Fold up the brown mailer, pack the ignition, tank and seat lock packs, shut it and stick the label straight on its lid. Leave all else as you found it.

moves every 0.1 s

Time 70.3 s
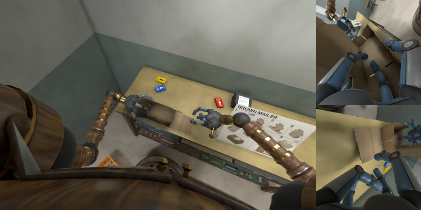C561 R568706337439573532477445581000t500534622i537500679m500537679r462500679e653629223 L484709357592532476465537414128t500576680i515500679m494429678r481500679e413668271

Rt500500501
R499501499
R497508497
R495515494500500499500
R494521492499501499500t500500499
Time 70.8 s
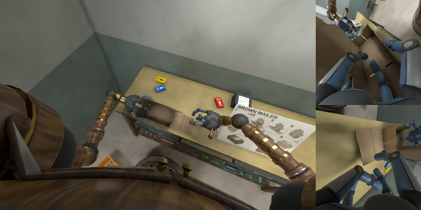C561 R567708337439573532477445581000t500535622i537500679m500537679r463500679e652631223 L484709357592532476465537414128t500576680i515500679m494429678r481500679e413668271

R494523491499501499500
R492520495500501499500
R488515499500501499500t500500501
R483508504
R479502507t500499500m499500501 L500499500500500500500
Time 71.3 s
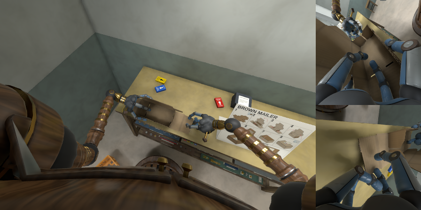C561 R563718335440574532478446581000t500534622i537500679m501537678r463500679e648636223 L484709357592532476465537414128t500576680i515500679m492429678r481500679e413668272

R479500508t500500499m498501502 L501500503495500502500
R483500507m496502503 L502501507489500504500
R490500504m497502501 L504505510484500506500e477485533
R496497501m500500499 L504509511481500508500e475481540
R496488499502500504500t500500501m502499498 L503511510482500507500e487485537
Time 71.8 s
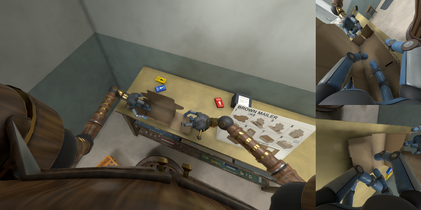C561 R555719338441574532478447582000t500535621i537500679m498538680r463499679e645640227 L486711361588534468462512408128t500577680i515500679m494429678r481500679e405662284

R493479499504499507500m502499499r500501500 L503512508485499505500
R490470499503499506500 L503512505488499504500
R485464500r502502499 L502511504491499502500
R480463501r504502498 L501508502495499501500r498500501
R476467503r507502497 L501507500r491500503
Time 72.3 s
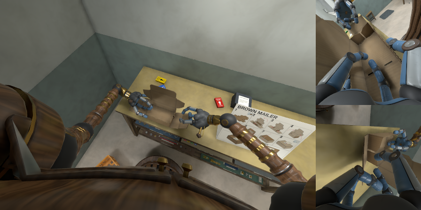C561 R548703339435568534481442579000t500535622i537500679m500537679r461500679e646638227 L486716365586532461462490408130t500581680i515500679m499431678r487500676e405658297

R471473505r508502497 Lr489500504
R466479506r508501497e485516516
R465486509r505501499 Lr489499504
R464490511t500500499r502501500 Lr489498504
R468495511501499502500r503506500
